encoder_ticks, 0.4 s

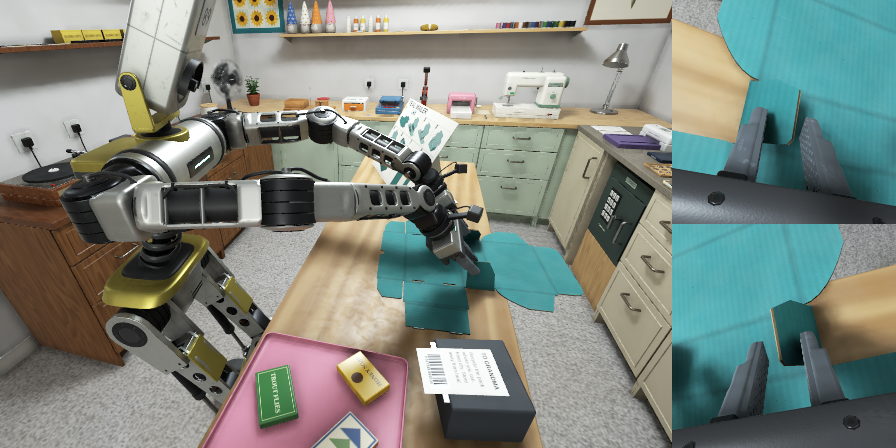R joints 95 2 -119 48 -104 44 -108, 706 -39 52, 67 3 -74, -12 -98 -15, 28. L joints 93 15 -114 49 -89 34 -142, 724 117 52, 64 -19 -74, -12 -98 15, 28. Torso joints 379. Base. Camera 465 -660 514, -9 86 -51, 100 9 -2
3123,2072,699,2597,867,2545,821,28,3104,2221,748,2606,1037,2440,428,28,379,0,0,2048

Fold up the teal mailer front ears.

3197,2111,679,2705,868,2641,812,57,3182,2261,699,2703,978,2507,472,58,379,0,0,2048
